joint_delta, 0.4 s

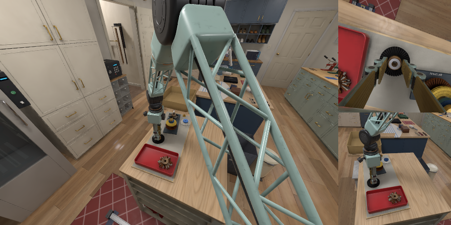R joints -44 42 101 0 37 -56, 592 550 62, 0 0 -100, 98 18 0, 45. Torso joints 154. Camera 61 243 719, 75 30 -59, 37 -93 0

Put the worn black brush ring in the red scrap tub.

R501492497500511499501
